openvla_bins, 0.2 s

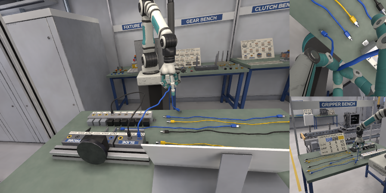R 149 -52 776, 10 91 40, -95 -3 32, 3, tips 0 -9 135, 89 -29 145, 6 7 134, -5 7 135, -89 -29 145. Base. Camera 473, -11 -91 -41

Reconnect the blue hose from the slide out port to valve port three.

142 137 122 129 130 129 0 128 128 128 128 128 128 128 128 128 128 128 128 128 128 128 128 128 128
